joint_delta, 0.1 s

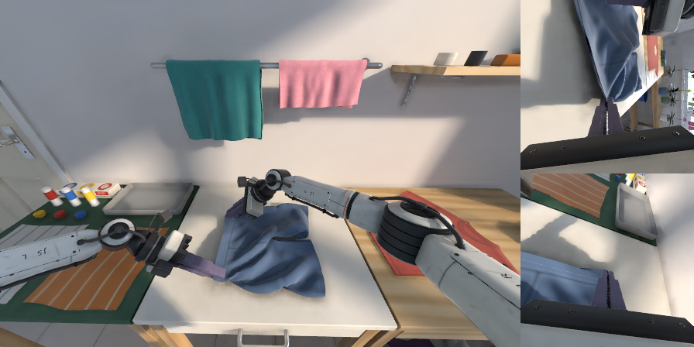R joints 76 6 -88 52 -77 45 -59, 622 112 832, 21 64 -74, 97 -2 25, 3. L joints 68 63 -92 107 -55 44 16, 403 110 832, -1 -78 -62, -1 -62 78, 4. Torso joints 324. Base. Head 0 33. Camera 159 0 1313, 84 0 -55, 0 -100 0

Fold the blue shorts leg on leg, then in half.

R496481500478499496495499 L493507505489513513481502 B500500500 E500501
